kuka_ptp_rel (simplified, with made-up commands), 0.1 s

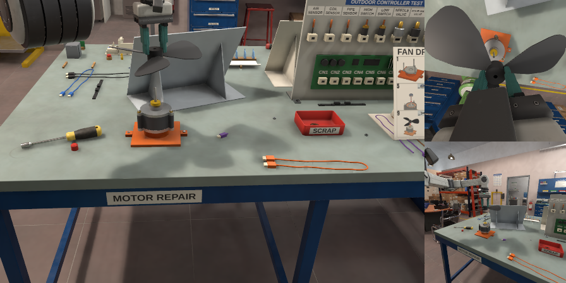R joints -45 86 83 95 -87 -97 -83, 812 -31 1160, 0 -1 -100, 55 -83 1, 40. Torso joints 564. Base. Camera -211 -298 1479, 86 8 -51, 11 -99 4

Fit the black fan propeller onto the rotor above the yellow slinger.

PTP_REL {A1 0.04, A2 -1.35, A3 1.07, A4 -0.32, A5 1.29, A6 0.55, A7 0.01}
GRIP(30.2)
